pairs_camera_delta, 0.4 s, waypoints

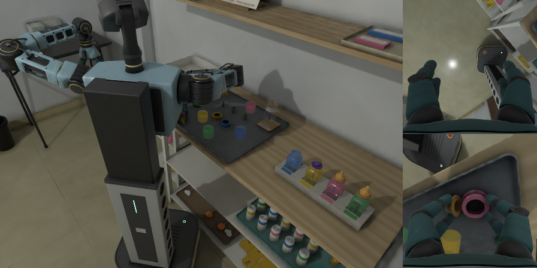R -113 -110 1522, 0 79 61, -31 -58 75, 55, tips 19 -37 130, 19 34 131, -19 34 130, -19 -35 130. L -527 -304 1348, 0 78 62, 99 11 -13, 112, tips 19 66 131, 19 -66 131, -19 -66 131, -19 66 131. Base. Camera 893, 0 -78 -62

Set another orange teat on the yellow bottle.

R: position x=+0 y=+3 z=+2 rotation rx=+0.7 ry=+0.0 rz=+0.1 grip=-1 thumb thumb_x=+0 thumb_y=+0 thumb_z=+0 index index_x=+0 index_y=+0 index_z=+0 middle middle_x=+0 middle_y=+0 middle_z=+0 ring ring_x=+0 ring_y=-1 ring_z=+0 | L: position x=+0 y=+0 z=+1 | base forward=+0 left=+0 turn_left=+0.0
